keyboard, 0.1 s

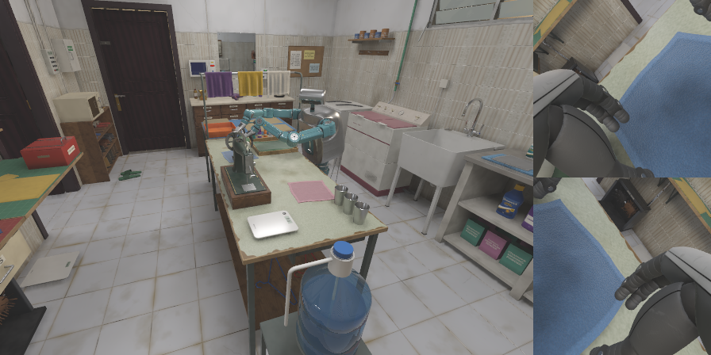R -217 676 1999, 0 100 0, -80 0 -60, 56, tips 15 11 125, 21 82 125, 4 82 125. L -146 676 1835, 0 100 0, 97 0 22, 55, tips 15 -12 124, 21 -82 125, 4 -82 125. Base. Camera 1576, 0 46 89, 100 -1 0

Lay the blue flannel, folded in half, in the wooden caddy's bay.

R> a5 f10 s4 e1 L> a5 f9 s2
